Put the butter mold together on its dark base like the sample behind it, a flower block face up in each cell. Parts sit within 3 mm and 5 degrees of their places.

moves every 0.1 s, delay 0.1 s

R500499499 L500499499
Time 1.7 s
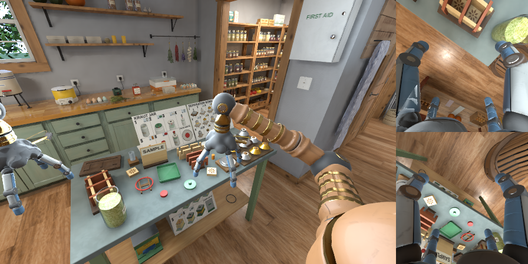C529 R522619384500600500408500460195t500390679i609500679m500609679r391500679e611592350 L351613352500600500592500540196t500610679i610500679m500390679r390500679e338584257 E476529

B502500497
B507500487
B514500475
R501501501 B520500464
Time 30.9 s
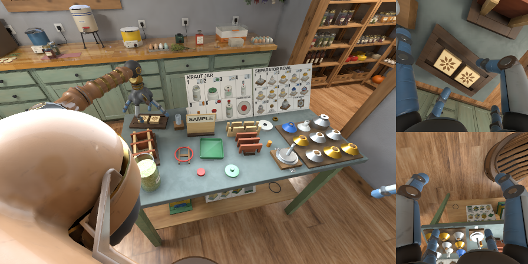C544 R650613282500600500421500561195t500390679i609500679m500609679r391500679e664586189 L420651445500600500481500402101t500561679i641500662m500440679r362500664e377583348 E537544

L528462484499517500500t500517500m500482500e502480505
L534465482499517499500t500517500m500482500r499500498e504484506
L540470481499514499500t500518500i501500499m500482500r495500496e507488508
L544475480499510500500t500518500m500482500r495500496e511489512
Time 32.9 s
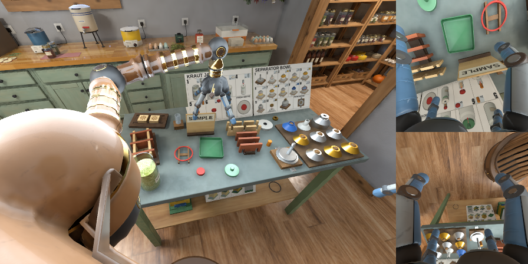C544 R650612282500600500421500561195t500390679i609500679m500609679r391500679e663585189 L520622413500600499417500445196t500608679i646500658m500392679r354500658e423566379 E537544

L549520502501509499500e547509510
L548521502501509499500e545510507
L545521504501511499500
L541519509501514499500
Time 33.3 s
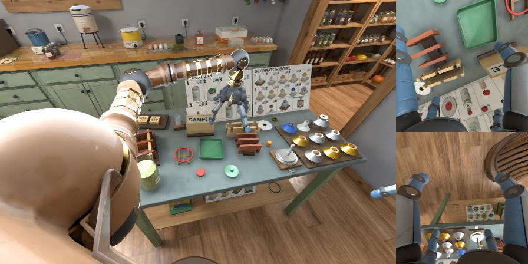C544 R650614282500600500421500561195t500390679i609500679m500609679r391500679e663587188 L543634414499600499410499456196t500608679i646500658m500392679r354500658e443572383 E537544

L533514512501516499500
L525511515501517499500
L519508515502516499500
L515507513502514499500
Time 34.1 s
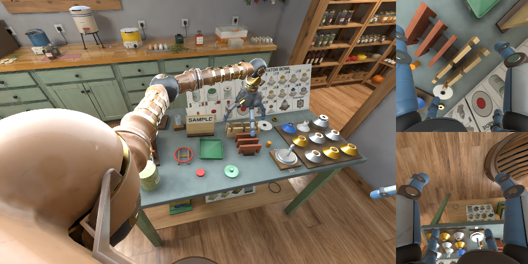C544 R650614282500600500421500561195t500390679i609500679m500609679r391500679e662587188 L563645423500600500400500494196t500608679i646500658m500392679r354500658e466576383 E537544

hold
L499500499500500500500
hold
L499504500
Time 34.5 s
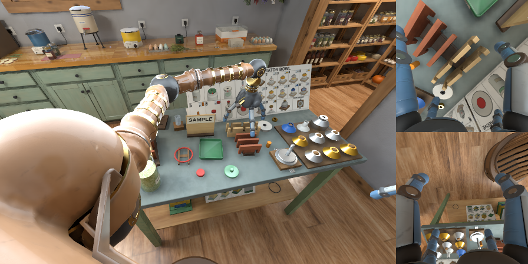C544 R650614282500600500421500561195t500390679i609500679m500609679r391500679e663587188 L564645424500600500400500494196t500608679i646500658m500392679r354500658e466577383 E537544

L498508500
L498513500
L499515500
L499512500
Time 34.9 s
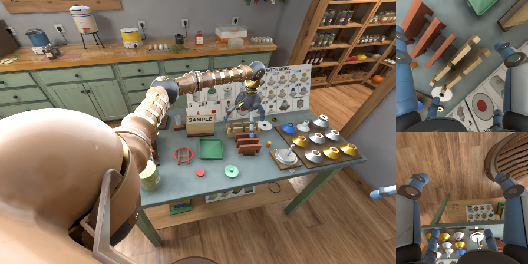C544 R650614282500600500421500561195t500390679i609500679m500609679r391500679e662587188 L563649424500600500400500494196t500608679i646500658m500392679r354500658e466579383 E537544

L498507500
L498503499
L499500499
hold
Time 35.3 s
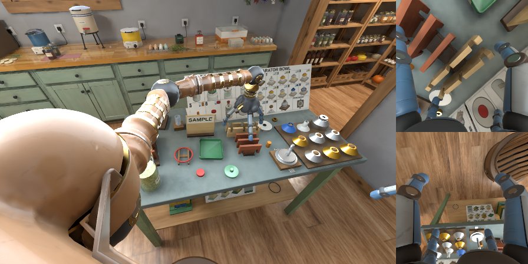C544 R650614282500600500421500561195t500390679i609500679m500609679r391500679e662587188 L563653424500600500400500494196t500608679i646500658m500392679r354500658e466581383 E537544

hold
hold
hold
L498500500
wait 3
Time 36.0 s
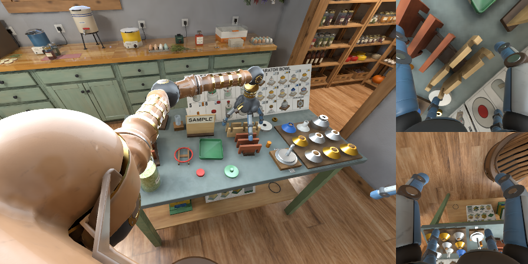C544 R650614282500600500421500561195t500390679i609500679m500609679r391500679e662587188 L563653424500600500400500494196t500608679i646500658m500392679r354500658e466581383 E537544

Lt500493500m500505500
L499500499t500488500m500510500
Lt500489500m500511500
L499500499m500510499
L499500499t500498502i498500502m500510503r502500502
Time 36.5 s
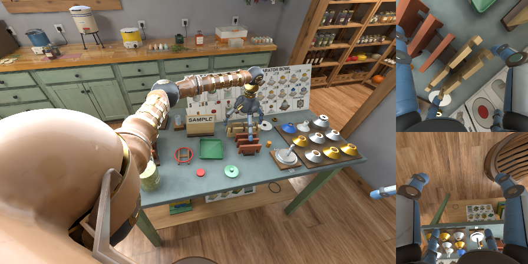C544 R650614282500600500421500561195t500390679i609500679m500609679r391500679e662587188 L563653424500600500400500494180t500599679i646500658m500399678r354500658e466582383 E537544

Lt500488504i495500505m500523505r507500506
L499495499t500479504i492500506m500534505
L498489500t500478503i492500507r508500506
L495480502t500475502i492500506m500534502r508500506e501489501
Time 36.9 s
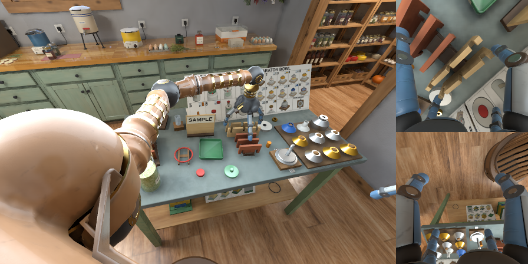C544 R650614282500600500421500561195t500390679i609500679m500609679r391500679e662587188 L563652424500600500400500494178t500600680i639500663m500402680r360500663e466581383 E537544

L492473504i492500506r508500506e501485502
L486464507499501500500i492500505m500535502r508500505e497482502
L481457510i492500505r508500505e494479502
L478453513498501500500t500477502i492500505r508500505e493476501
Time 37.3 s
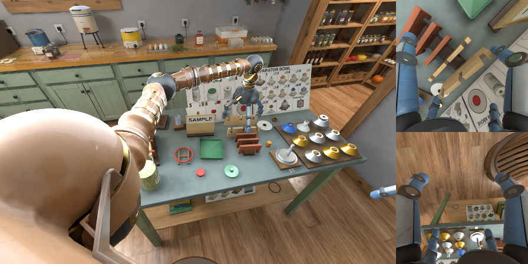C544 R650614282500600500421500561195t500390679i609500679m500609679r391500679e662587188 L559639427500600500400500495178t500598680i630500670m500401680r371500670e464575384 E537544

L478454513i492500504r508500505e494478500
L476454513e494479500
L473456513499500500500e491478499
L469460512498501500500i495500502r501500500e490481499
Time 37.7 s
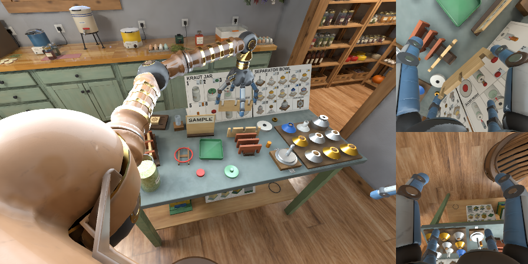C544 R650614282500600500421500561195t500390679i609500679m500609679r391500679e663586188 L549618433500600498400500496178t500598680i621500675m500401680r379500675e458564384 E537544

L464463513498501500500e486482498
L460467513e483484498
L457472511499501500500i498500501r502500501e478481496
L455476511499501499500e475477495
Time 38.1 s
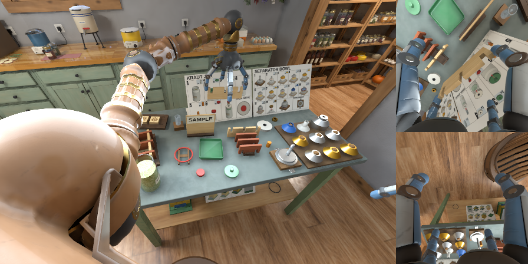C544 R650614282500600500421500561195t500390679i609500679m500609679r391500679e663587188 L533603439501600496400501497178t500599679i616500677m500402680r380500675e449556383 E537544

L452481510498500500500e475484494
L450484509498500500500e477489495
L450485509e475483492
L450486510499501500500e477483491
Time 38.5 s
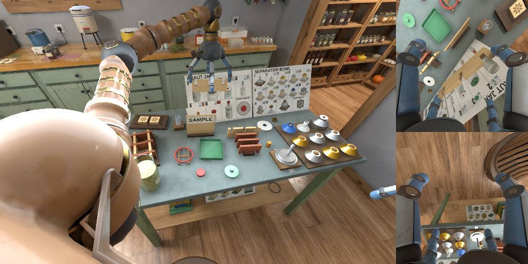C544 R650614282500600500421500561195t500390679i609500679m500609679r391500679e663587188 L511595444502600494400502498178t500599679i615500677m500402680r382500676e435548380 E537544

L450487509e480490493
L450493509499500500500e480499494
L449498510498500500500e482501494
L449506510498501501500
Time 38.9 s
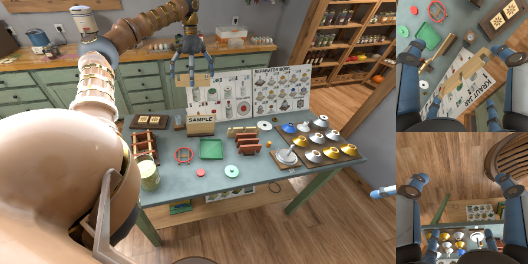C544 R650614282500600500421500561195t500390679i609500679m500609679r391500679e663587188 L489591449502600492400502499178t500599679i615500677m500402680r382500676e423543376 E537544

L451512509499501501500
L455519509499501500500
L456525508e485514497
L458529507499500500500e485514495
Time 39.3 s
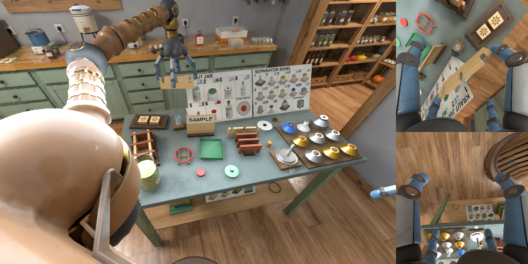C544 R650614282500600500421500561195t500390679i609500679m500609679r391500679e663587188 L468599453503599489400503501178t500599679i615500677m500402680r382500676e413547373 E537544

L460531506499501500500e488517497
L461532506499501500500e491519499
L463533505499501500500e491520497
L464535503e490519496
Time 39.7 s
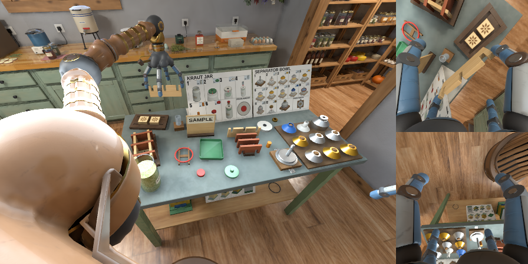C544 R650614282500600500421500561195t500390679i609500679m500609679r391500679e663587188 L450614457503599487400504502178t500599679i615500677m500402680r382500676e406555371 E537544

L465536501e491518498
L465536500499500500500
L467537499499501500500
L470535499
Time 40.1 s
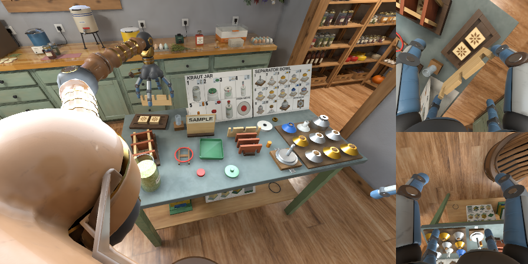C544 R650614282500600500421500561195t500390679i609500679m500609679r391500679e663587188 L434630458504599485400504503178t500599679i615500677m500402680r382500676e401563369 E537544

L473531500500500501500
L478525499e501512501
L483519499500500500500e501506500
L491512499e502507500
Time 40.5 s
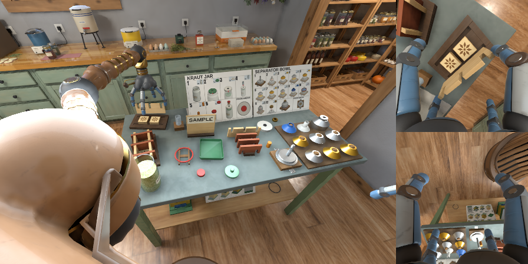C544 R650614282500600500421500561195t500390679i609500679m500609679r391500679e663587188 L423645458503599484400504504178t500599679i615500677m500402680r382500676e399571367 E537544

L497507498e503505502
Le504503503
L500499498
hold
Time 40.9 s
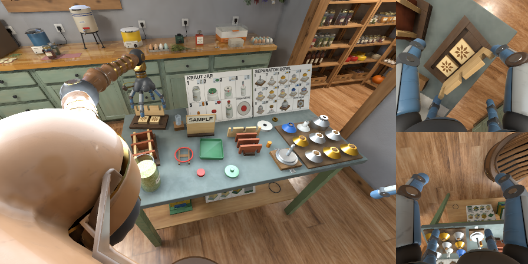C544 R650614282500600500421500561195t500390679i609500679m500609679r391500679e663587188 L421648458504599484400504504178t500599679i615500677m500402680r382500676e398573367 E537544

L500499498
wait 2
L501498498
hold
L501498498
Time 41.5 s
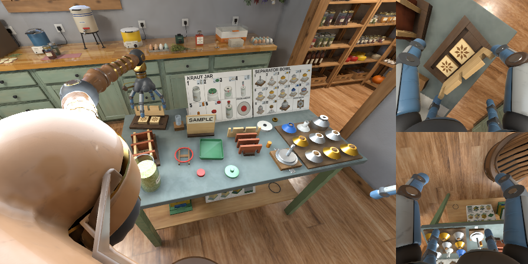C544 R650614282500600500421500561195t500390679i609500679m500609679r391500679e663587188 L421648458503599484400504504178t500599679i615500677m500402680r382500676e398574367 E537544

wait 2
L500498498500501500500
L501499498
L502501498499500500500
L501502498
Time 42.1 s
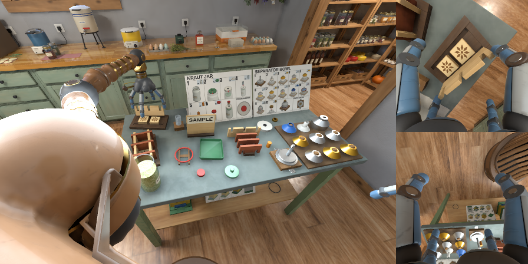C544 R650614282500600500421500561195t500390679i609500679m500609679r391500679e663587188 L422648458503599484400504505178t500599679i615500677m500402680r382500676e398574367 E537544

L501503497
L500502497
L500501497
L500500498
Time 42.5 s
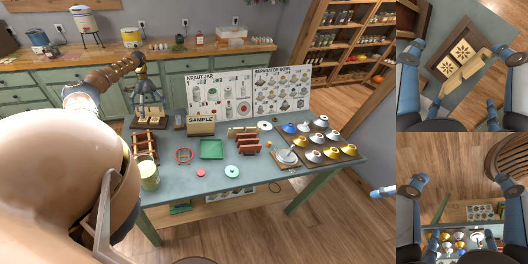C544 R650614282500600500421500561195t500390679i609500679m500609679r391500679e663587188 L422650458503598483400504505178t500599679i615500677m500402680r382500676e398575367 E537544

hold
L500499499
L500499500
hold
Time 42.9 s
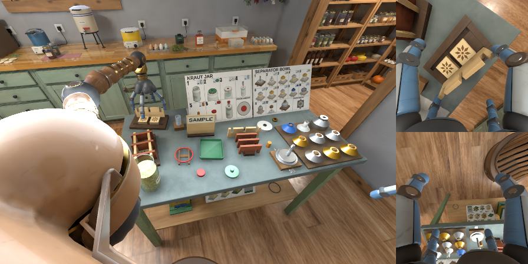C544 R650614282500600500421500561195t500390679i609500679m500609679r391500679e663587188 L422650458503599483400504505178t500599679i615500677m500402680r382500676e398575367 E537544

L500499499501500500500
L499500497502500501500
L499501495504500501500
L499501494506500501500
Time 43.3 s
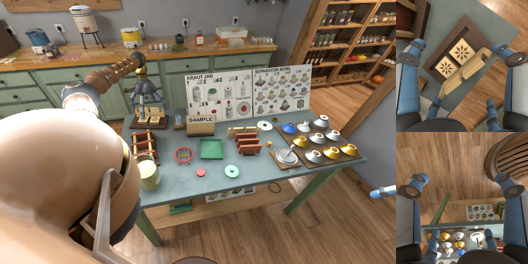C544 R650614282500600500421500561195t500390679i609500679m500609679r391500679e663587188 L422651458503599484400504505178t500599679i615500677m500402680r382500676e398575366 E537544

L500501494507500501500e484500489
L501501494507500501500e485500489
L502501494506500502500e488499491
L502501495505500501500
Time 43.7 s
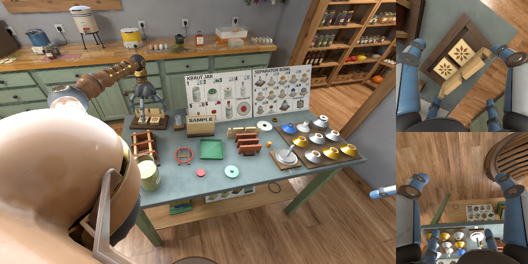C544 R650615282500600500421500561195t500390679i609500679m500609679r391500679e663587188 L422652456501600494400501505178t500599679i615500677m500402680r382500676e389576361 E537544

L501498496503500500500
hold
hold
hold
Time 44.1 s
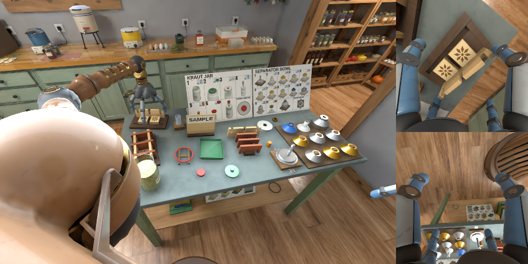C544 R650614282500600500421500561195t500390679i609500679m500609679r391500679e663587188 L422652455500600499400500505178t500599679i615500677m500402680r382500676e386575358 E537544

L501500498t500488502m500518503r501500500
Lt500499500m500500501r500499500
L500499499t500501500m500499500r499500500
L500499499t500501500m500499500r499500500
Lt500502500m500499500
L500496498t500502500m500498500
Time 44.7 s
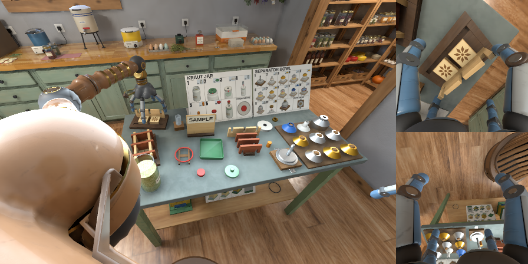C544 R650614283500600500421500561195t500390679i609500679m500609679r391500679e663587188 L422652455500600499400500505183t500601679i615500677m500399679r381500676e386575358 E537544

L500490498t500505500i513500494m500494500r489500494
L502485497i517500491r485500491
L511479490i520500487r485500491
L520473481t500501500i515500490m500499500r488500491
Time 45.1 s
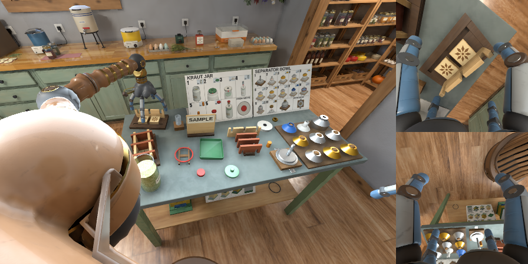C544 R650614282500600500421500561195t500390679i609500679m500609679r391500679e663587188 L422649455500600499400500505193t500606679i626500672m500394679r372500672e386574357 E537544

L527469474499499500500i513500490r489500491e496483498
L531469471498499500500i508500494r490500492e498483499
L535472470497500500500i504500496r493500494e502487502
Re500499502 L538475470497500499500e503489503
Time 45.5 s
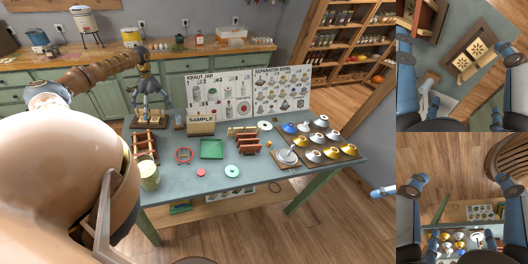C544 R650614282500600500421500561195t500390679i609500679m500609679r391500679e663587188 L434637445499600498400499504195t500607679i642500661m500393679r358500661e382567355 E537544

L541479470496499499500i502500498e508491507
L543482471496499499500e512492510
L545485472496499499500e515495513
L545488472495499499500e518495515
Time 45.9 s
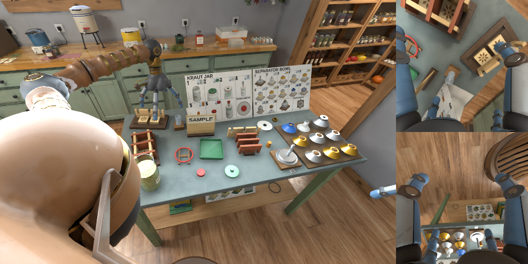C544 R650613283500600500421500561195t500390679i609500679m500609679r391500679e664586189 L451627432500600495400500502195t500607679i646500657m500393679r355500658e384562356 E537544

L546489473495499499500
L546490473496499500500
L547489474496500500500e523496517
L547491474496500499500e526495518
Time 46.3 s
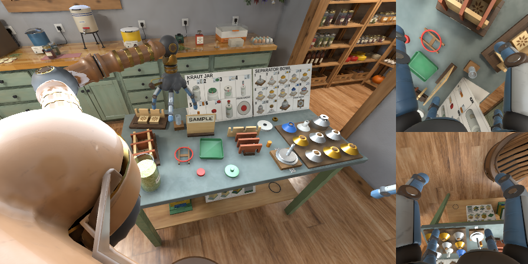C544 R650613283500600500421500561195t500390679i609500679m500609679r391500679e663586189 L471622420500599489400500500195t500607679i646500657m500393679r355500658e391560362 E537544

L548493476496499499500e529499519
L549496480495499499500e533501520
L550499485495499499500e539503522
L551503489496499500500e541504521
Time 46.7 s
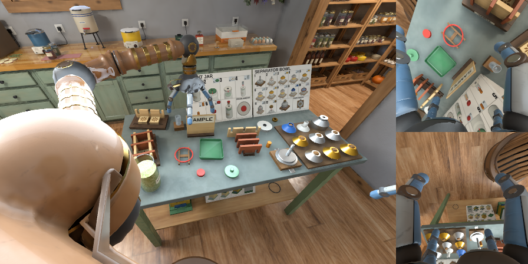C544 R650614283500600500421500561195t500390679i609500679m500609679r391500679e663587189 L493620410500599483400500499195t500607679i646500657m500393679r355500658e402559369 E537544

L552506493497499499500e545507521
L552508497497499499500e547509519
L552509498497499499500e549509517
L551510499497499499500e551509515
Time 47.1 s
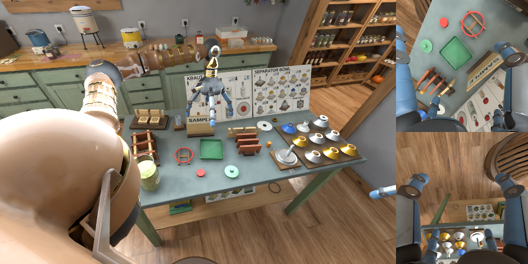C544 R650615282500600500421500561195t500390679i609500679m500609679r391500679e663587188 L516623407500597477400500497195t500607679i646500657m500393679r355500658e421561378 E537544

L551511500497499499500e551509512
L550514501497499499500e551510509
L548519504498499499500
L545522508499499499500
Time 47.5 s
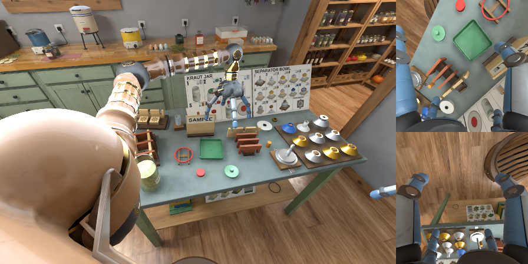C544 R650614282500600500421500561195t500390679i609500679m500609679r391500679e663586188 L539628407501596471400500496195t500607679i646500657m500393679r355500658e443564383 E537544

L539524510
L533525510
L526521509501499500500e536510497
L520516507e532508497
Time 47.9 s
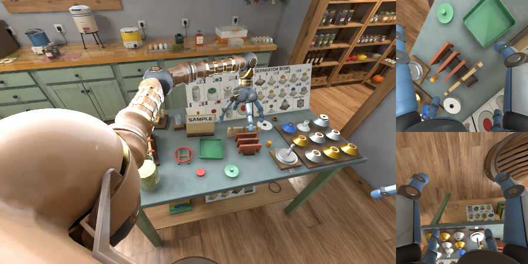C544 R650614282500600500421500561195t500390679i609500679m500609679r391500679e663586188 L557639411501595469400500495195t500607679i646500657m500393679r355500658e463571384 E537544

L512511504501500499500e519506497
L504508502e511503499
Le504503499
L498500500
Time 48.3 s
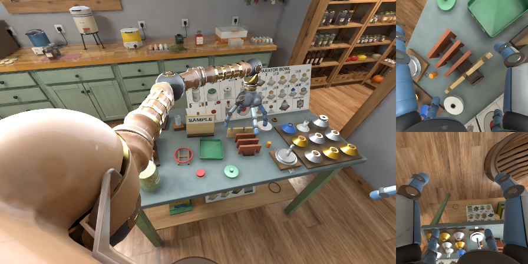C544 R650615282500600500421500561195t500390679i609500679m500609679r391500679e662587188 L564645413501595469400499495195t500607679i646500657m500393679r355500658e472573383 E537544

hold
hold
hold
hold
L498499500
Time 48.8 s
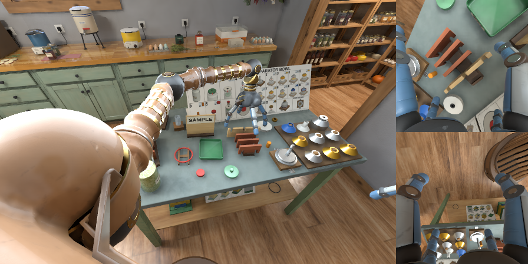C544 R650615282500600500421500561195t500390679i609500679m500609679r391500679e662587188 L564646413501595469400500495195t500607679i646500657m500393679r355500658e471574383 E537544

L497500500
hold
hold
hold
L499503499
